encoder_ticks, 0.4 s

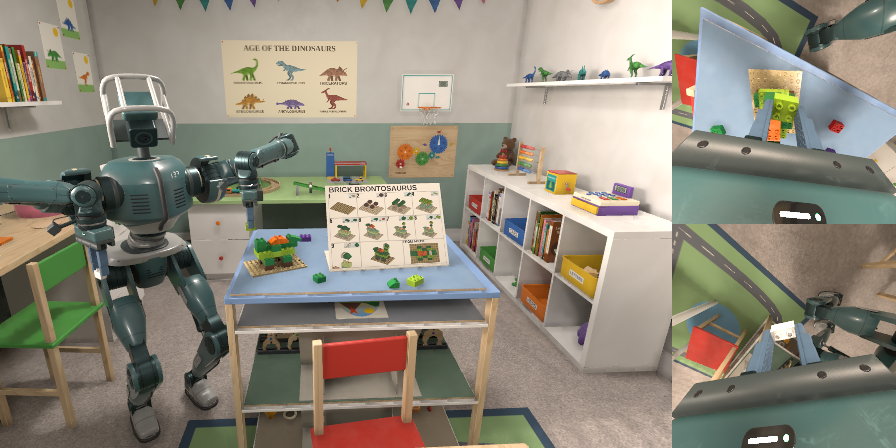R joints 133 64 -123 132 -73 84 -41, 327 -249 131, 1 -1 -100, -97 -22 0, 30. L joints 129 54 -113 124 -66 86 126, 353 205 170, -1 -1 -100, -88 47 0, 30. Torso joints 258. Base. Camera 1491 -465 584, -70 65 -31, 68 73 0
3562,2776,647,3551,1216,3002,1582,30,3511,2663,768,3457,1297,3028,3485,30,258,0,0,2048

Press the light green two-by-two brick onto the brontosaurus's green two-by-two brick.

3562,2776,647,3552,1216,3002,1582,0,3479,2667,736,3406,1257,3012,3544,0,258,0,0,2048
